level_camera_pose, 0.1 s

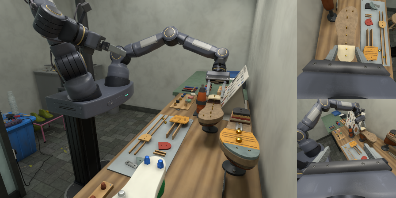R -130 46 689, 68 41 62, 63 11 -77, 110. L 323 278 847, -27 78 -57, -90 0 44, 56. Base. Camera 1249, -1 33 94, 100 2 0
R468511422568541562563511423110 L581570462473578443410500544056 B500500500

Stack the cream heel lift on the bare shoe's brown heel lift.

L581574462473578443410500544047
